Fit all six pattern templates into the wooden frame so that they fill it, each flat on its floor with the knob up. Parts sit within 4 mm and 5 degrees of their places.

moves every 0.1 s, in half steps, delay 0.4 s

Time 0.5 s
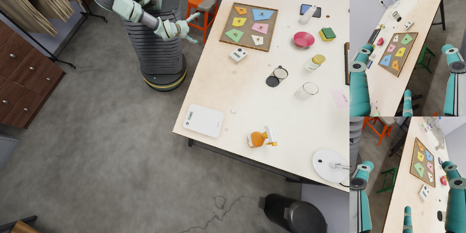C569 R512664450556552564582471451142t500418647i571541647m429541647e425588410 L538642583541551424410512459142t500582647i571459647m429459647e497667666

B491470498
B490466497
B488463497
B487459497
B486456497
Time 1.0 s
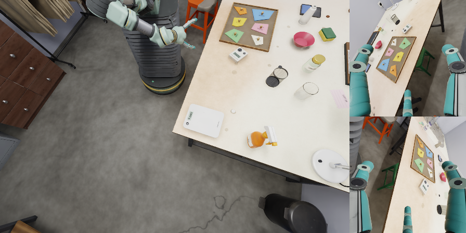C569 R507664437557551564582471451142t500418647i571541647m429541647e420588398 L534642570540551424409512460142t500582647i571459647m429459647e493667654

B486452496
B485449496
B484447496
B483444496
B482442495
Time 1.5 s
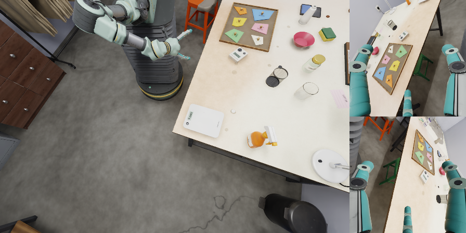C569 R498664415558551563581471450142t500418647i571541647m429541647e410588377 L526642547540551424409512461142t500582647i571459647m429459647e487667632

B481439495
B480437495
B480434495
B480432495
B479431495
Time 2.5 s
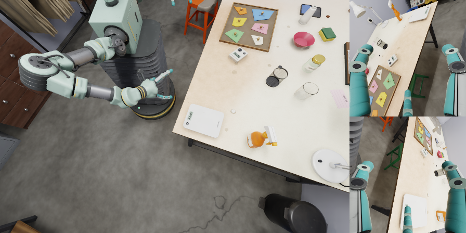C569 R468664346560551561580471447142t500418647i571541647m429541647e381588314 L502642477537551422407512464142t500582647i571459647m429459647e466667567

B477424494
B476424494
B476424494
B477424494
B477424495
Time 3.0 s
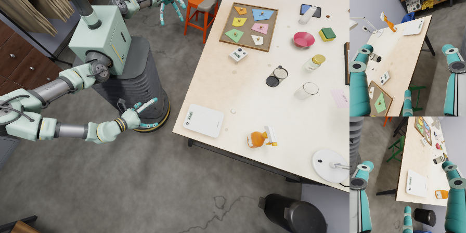C569 R452664310561551560578471445142t500418647i571541647m429541647e362588277 L488642441535551422407512466142t500582647i571459647m429459647e453667528

B477424495
B477424494
B477425494
B477427494
B478428494
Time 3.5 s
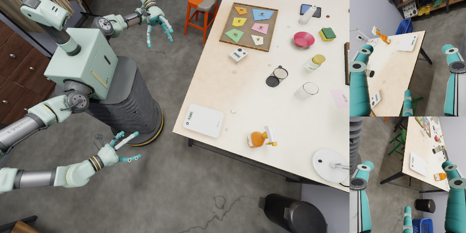C569 R433664271562551559577471444142t500418647i571541647m429541647e343588240 L471642401534551421406512468142t500582647i571459647m429459647e438667489

B478430494
B479431495
B479433495
B480434495
B480436495
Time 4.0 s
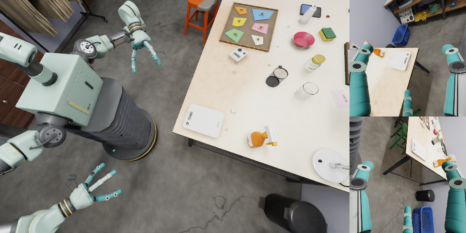C569 R413664234564551558576471442142t500418647i571541647m429541647e323588205 L455642363532551420405512470142t500582647i571459647m429459647e424667451

B481439496
B482442496
B483444496
B484447495
B485450496
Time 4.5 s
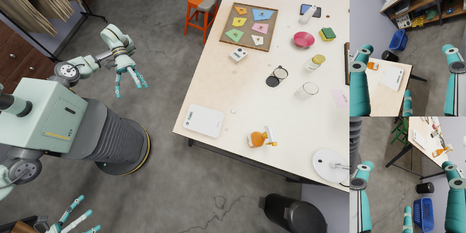C569 R396664201565551557575471441142t500418647i571541647m429541647e305588174 L439642329531551420405512471142t500582647i571459647m429459647e410667419

B486453496
B487455497
B487459497
B488462497
B489466497
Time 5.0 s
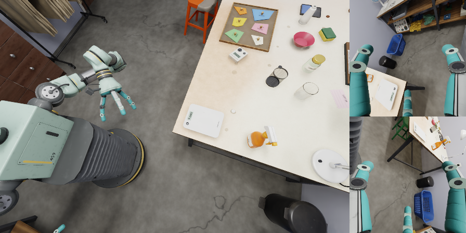C569 R381664175565551556574471440142t500418647i571541647m429541647e290588149 L427642303529551419404512473142t500582647i571459647m429459647e398667392

B491470498
B492474498
B493477498
B494480498
B495484499
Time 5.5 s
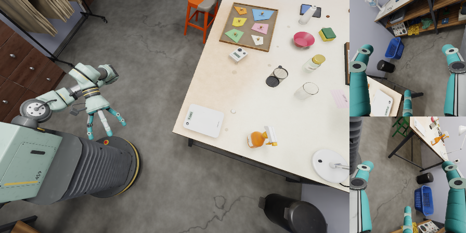C569 R370664157566551555574471439142t500418647i571541647m429541647e279588132 L417642284529551419404512474142t500582647i571459647m429459647e390667374

B497488499
B498492500
hold
hold
hold
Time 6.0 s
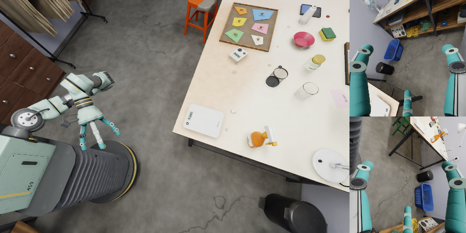C569 R365664148566551555573471438142t500418647i571541647m429541647e273588123 L413642275528551419404512474142t500582647i571459647m429459647e386667365

hold
hold
hold
B501500499
B506499496
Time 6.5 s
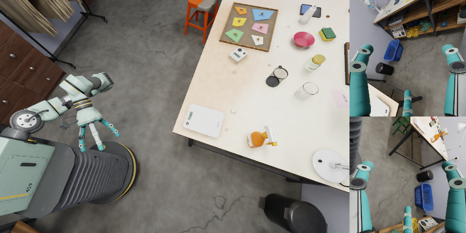C569 R365664148566551555573471439142t500418647i571541647m429541647e273588122 L412642274528551419404512474142t500582647i571459647m429459647e385667364

B514497490
B523495484
B532493477
B540491471
B547489466
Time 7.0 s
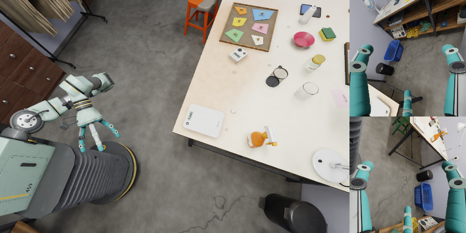C569 R365664146567551554572470438142t500418647i571541647m429541647e274588122 L414642272527551418404512475142t500582647i571459647m429459647e389667362

B553488463
B557486459
B560485456
B563485455
B564485455
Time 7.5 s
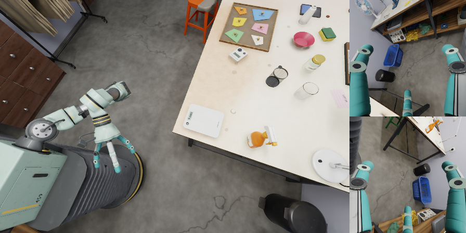C569 R374664131572551546565471430142t500418647i571541647m429541647e280588116 L437642251518551416402512486142t500582647i571459647m429459647e421667343

B563485455
B560485456
B557486459
B552487463
B546489467
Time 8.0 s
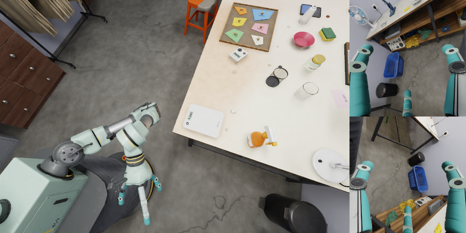C569 R384664106579551534553471421142t500418647i571541647m429541647e289588107 L465642214504551414401512502142t500582647i571459647m429459647e464667308

B539491472
B531493477
B523495483
B514498490
B506500497
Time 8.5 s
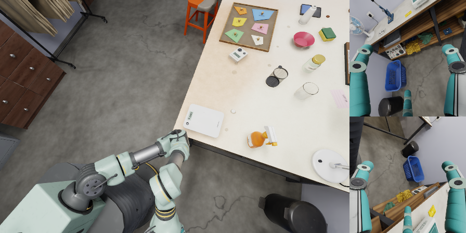C569 R389664084582551524543471414142t500418647i571541647m429541647e294588099 L483642182493551414402512515142t500582647i571459647m429459647e494667275

B505501500
B511503500
B520506500
B528508500
B536510501
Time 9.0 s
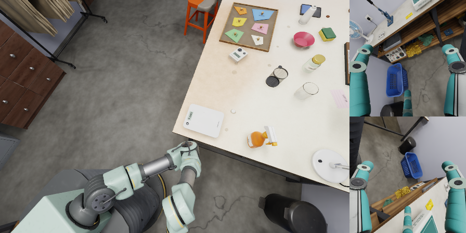C569 R390664080583551521540471413142t500418647i571541647m429541647e296588097 L487642174491551415402512518142t500582647i571459647m429459647e501667266

B542512500
B548513500
B552514500
B557516501
B561517501
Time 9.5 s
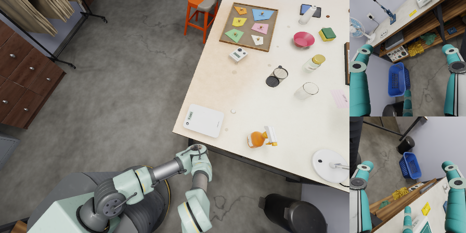C569 R405664073583551521540471413142t500418647i571541647m429541647e311588090 L502642167491551415402512518142t500582647i571459647m429459647e516667260

B563518500
B564518500
B565518500
B565518501
B564518500
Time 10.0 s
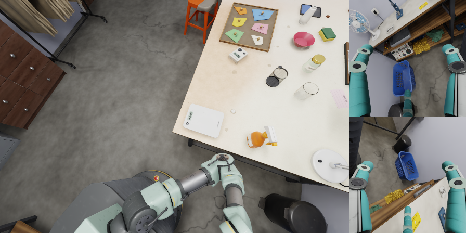C569 R434664062583551521540471413142t500418647i571541647m429541647e340588078 L531642156491551415402512518142t500582647i571459647m429459647e545667249

B561517500
B557515500
B553514501
B548513501
B542512500
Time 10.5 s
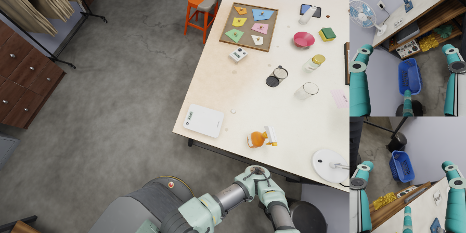C569 R466664049583551521540471413142t500418647i571541647m429541647e372588066 L563642143491551415402512518142t500582647i571459647m429459647e577667236

B535510500
B528508500
B520506500
B512504500
hold
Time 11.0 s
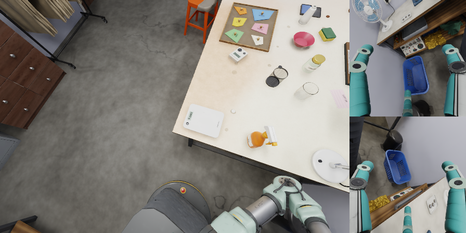C569 R489664039583551521540471413142t500418647i571541647m429541647e395588057 L586642134491551415402512518142t500582647i571459647m429459647e599667227

hold
hold
hold
hold
hold
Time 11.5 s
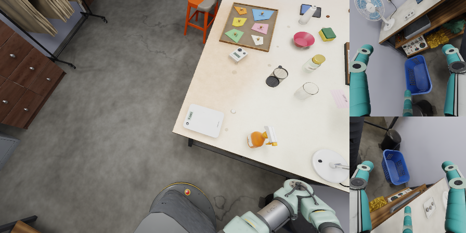C569 R495664038583551521540471413142t500418647i571541647m429541647e401588055 L591642132491551415402512518142t500582647i571459647m429459647e605667225

hold
hold
hold
R498502501 L499502503
R500516500e501518497 L501516502e500518500
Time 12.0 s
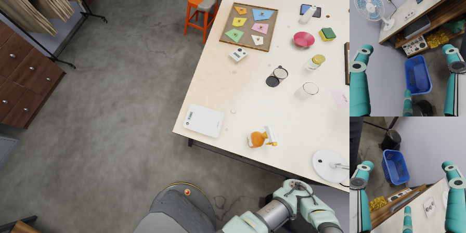C569 R495664037583551521540471413142t500418647i571541647m429541647e401588054 L592642132491551415402512518142t500582647i571459647m429459647e605667225

R500534500e501536497 L501534502e502536499
R499552503e501554497 L498552501e500554500
R499566503e501566493 L498566501e496566502
R499566503e500566494 L498566501e496568502
R499564503e500566494 L499564503e496566502
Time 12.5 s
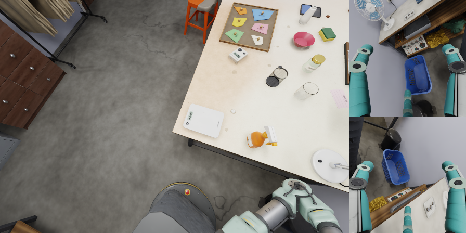C569 R495666037583551521540471413142t500418647i571541647m429541647e401590054 L592644132491551415402512518142t500582647i571459647m429459647e605669225

R499558503e501560497 L499558503e500560500
R499558503e501560497 L499558503e500560500
R498552501e503556501 L499554503e502556499
R498540501e502548506 L498542501e508548492
R498524501
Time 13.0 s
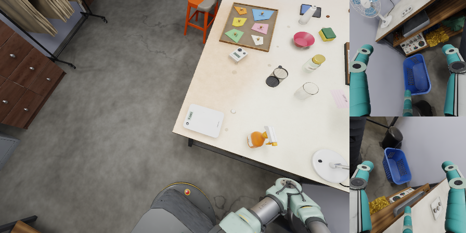C569 R495679037583551521540471413142t500418647i571541647m429541647e401602053 L592657132491551415402512518142t500582647i571459647m429459647e604681225

hold
hold
L499500503
hold
hold
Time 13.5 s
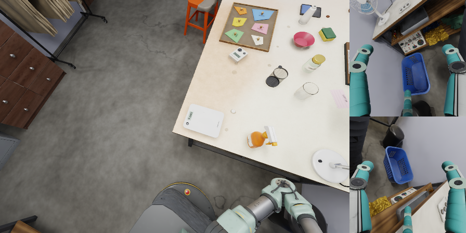C569 R495686037583551521540471413142t500418647i571541647m429541647e401610054 L592665132491551415402512517142t500582647i571459647m429459647e605689225

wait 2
L498498501499500503500
L499496498498498505500
L500496494496498510500e499506498
L500494489494496518500e498506501
L498492484491494525500e496510502
L499490481490492532500e496514500
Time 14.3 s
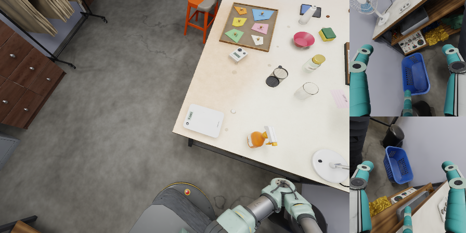C569 R494687037583551521540471413142t500418647i571541647m429541647e401610054 L592665132490551414402511517142t500582647i571459647m429459647e605690225

L501488476487490542500e494520496
L504486472484490550500e492524497
L507484469483488559500e490526497
L508482467482488566500e490528496
L512480467480486573500e487532495
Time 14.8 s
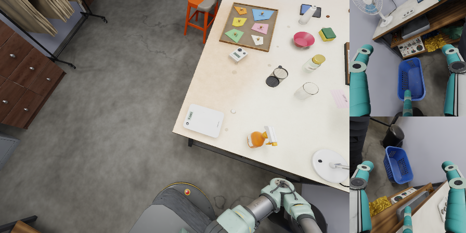C569 R494687038583551521540471413142t500418647i571541647m429541647e401610054 L591663129486544411401495513142t500582647i571459647m429459647e604691224

L518478465479486580500e485534495
L525478466478484589500e482538499
L534476467477484596500e481538497
L542478470475486603500e478542498
L552480474474486610500e476542499
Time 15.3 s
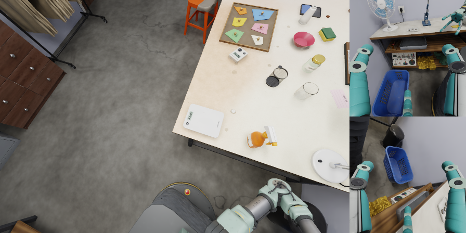C569 R494687037583551521540471413142t500418647i571541647m429541647e401610054 L593660122478526406411455508142t500582647i571459647m429459647e602697224

L564484478472486617500e474544500
L576490484470488622500e472544501
L589500490467488626500e468546502
L600512496466488628500e467546503
L609524503463490630500e466546501
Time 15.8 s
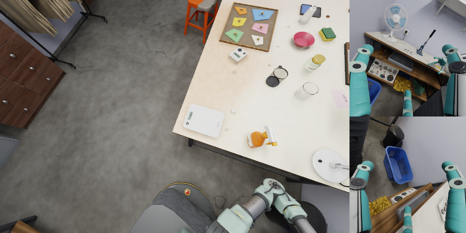C569 R494687037583551521540471413142t500418647i571541647m429541647e401610054 L601655116480496402459410512142t500582647i571459647m429459647e599704223

L616538513460490629500
L622554523457488628500
L626570533455486627500
L625586542451486624500
L623602551447484619500
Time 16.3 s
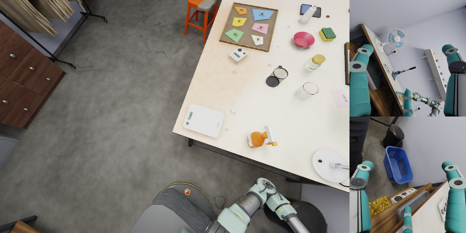C569 R494687037583551521540471413142t500418647i571541647m429541647e401610054 L621656114504467406538413532142t500582647i571459647m429459647e593712224

L616618561445480613500e457540505
L608628568443476608500e458534509
L596638575443474599500e461528512
L584642582443472593500e461526510
L568646587444470584500e461526510
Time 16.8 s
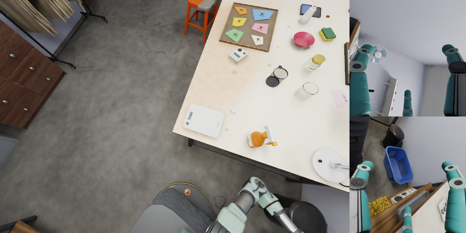C569 R494687037583551521540471413142t500418647i571541647m429541647e401610054 L646673122544459420581479555142t500582647i571459647m429459647e585720225

L554644590447468576500e463524509
L541644589449466566500e464522508
L530636589453466558500e466520507
L520628587456466551500e468518507
L510616582460466545500e470516506
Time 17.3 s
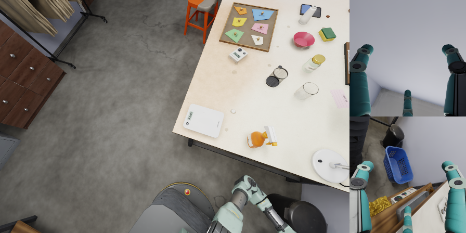C569 R494687037583551521540471413142t500418647i571541647m429541647e401610054 L663700137578472444562547563142t500582647i571459647m429459647e577726227

L503606576466468538500e474514504
L497594571470470532500e476512504
L495578561476474525500e477512503
L492564553480478519500e482510503
L491550542485482515500e486508502
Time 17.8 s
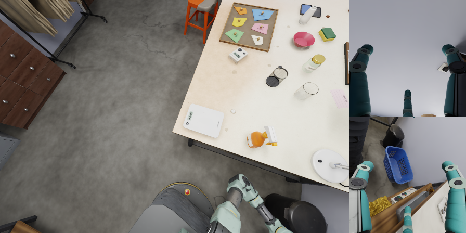C569 R494687037583551521540471413142t500418647i571541647m429541647e401610054 L668725154594490469527580554142t500582647i571459647m429459647e571729229

L493536531489486511500e490506502
L495524519492490508500e494504500
Le497502499
L498504505
hold
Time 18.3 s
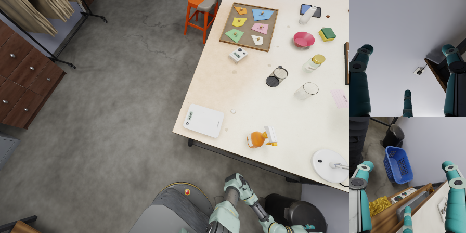C569 R494687037583551521540471413142t500418647i571541647m429541647e401610054 L667738164599500483508589545142t500582647i571459647m429459647e567731230

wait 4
L499496503
L499494503
hold
hold
hold
L498494501
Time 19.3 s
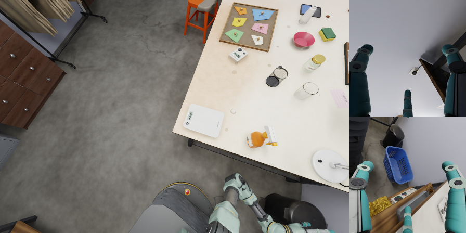C569 R494687037583551521540471413142t500418647i571541647m429541647e401610054 L667740166599501486505590544142t500582647i571459647m429459647e567731230

L495480504494492500500
L490462508489482500500
L484438513481468501500
L479416517474456500500
L475400523469446498500
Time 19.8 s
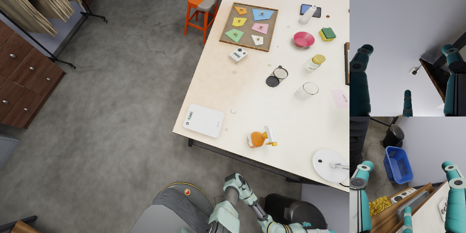C569 R494687037583551521540471413142t500418647i571541647m429541647e401610054 L667739166599501487505590543142t500582647i571459647m429459647e567731230

L473388528464440496500e487552367
L471382536463436494500e499542351
L472380542459436491500e513528341
L472380548461436488500e523512339
L473380554459436484500e534496346
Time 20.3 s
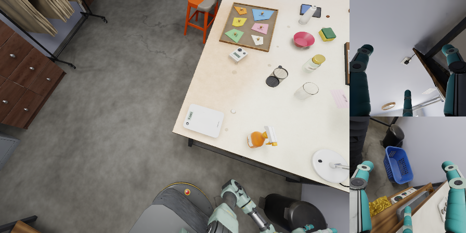C569 R494687037583551521540471413142t500418647i571541647m429541647e401610054 L663724170599501514496596528142t500582647i571459647m429459647e563739216

L471382562459436480500e543480357
L472386568458438476500e552466373
L472394579456442473500e554460395
L470402590454448467500e556456421
L469420608452456461500
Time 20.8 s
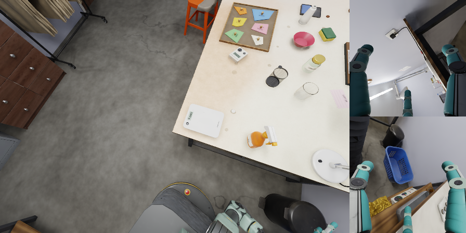C569 R494687037583551521540471413142t500418647i571541647m429541647e401610054 L658701180585502552497600500142t500582647i571459647m429459647e566742187

L467438624448466459500
L468458638445476460500
L472472648442484463500e532478504
L479482654438488471500e545466503
L484486656437490478500e565448501
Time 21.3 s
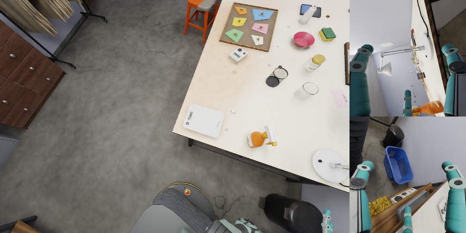C569 R494687037583551521540471413142t500418647i571541647m429541647e401610054 L652684198565507576522593472142t500582647i571459647m429459647e576735172

L488488656436488485500e584428500
L492490655436488492500
L495492645440490496500
L496494633447490498500
L498496611456492499500
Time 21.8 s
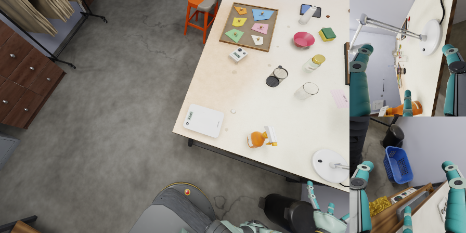C569 R494687037583551521540471413142t500418647i571541647m429541647e401610054 L648680227560527575542570442142t500582647i571459647m429459647e585728172

L500498589466494501500
L498498559477496501500e537448528
Le518474518
hold
hold
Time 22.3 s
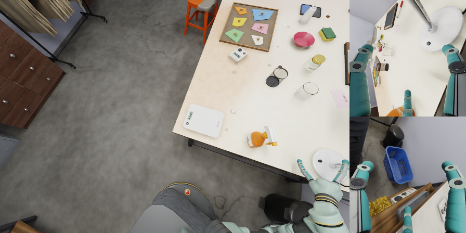C569 R494687037583551521540471413142t500418647i571541647m429541647e401610054 L648680251556550566547546425142t500582647i571459647m429459647e603708175

hold
hold
L498494522497498503500
L497492546495496509500
L500490578490494513500
L505490602489494515500
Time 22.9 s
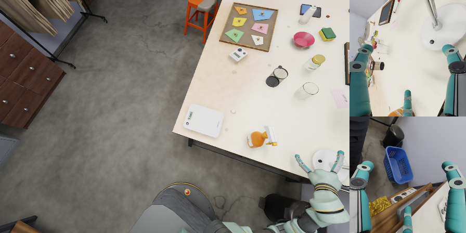C569 R494687037583551521540471413142t500418647i571541647m429541647e401610054 L648680254555554563548542423142t500582647i571459647m429459647e605705178

L517492621489496515500e528442601
L532494632e517452616
L553500634498502505500e504466621
L572504628502504499500e492478618
L592510614506508493500e481492612
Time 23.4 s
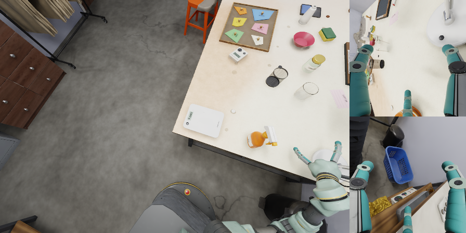C569 R494687038583551521540471413142t500418647i571541647m429541647e401610054 L649679268549561562547542422142t500582647i571459647m429459647e610696188

L608516599511510489500
L619522583515514483500
L628524570518516480500
L635526559519518477500
L636528548521518476500
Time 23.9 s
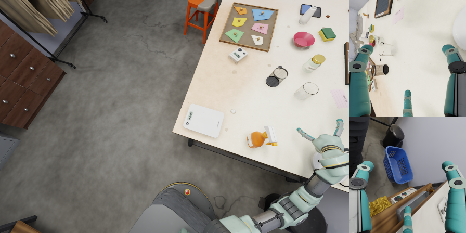C569 R495687038583551521540471413142t500418647i571541647m429541647e401610054 L663680291550561561545543421142t500582647i571459647m429459647e609692210

L628528538520518475500
L616526530518518475500
L598522522514516477500
L576518516512514482500
L548510511
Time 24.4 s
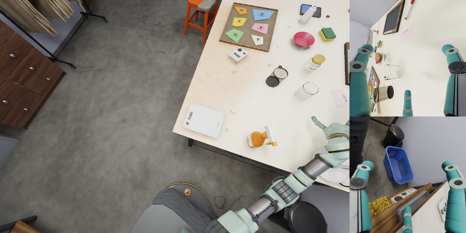C569 R495687038583551521540471413142t500418647i571541647m429541647e401610054 L689685303563547562542546422142t500582647i571459647m429459647e605689226

L526504505505506491500
hold
hold
hold
hold
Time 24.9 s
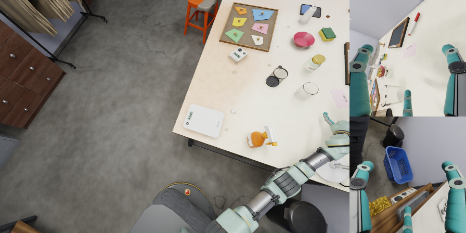C569 R495687038583551521540471413142t500418647i571541647m429541647e401610054 L704689306572536560541547422142t500582647i571459647m429459647e604681233

hold
B503504501
B507510502
L500500500 B513518504
B518526506
B523533507
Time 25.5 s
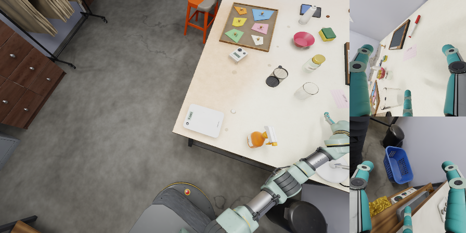C569 R495687038583551521540471413142t500418647i571541647m429541647e401610054 L704689306573534559542547422142t500582647i571459647m429459647e604681234

B528539509
B532545510
B535550511
B537554512
R499496503 B539557513
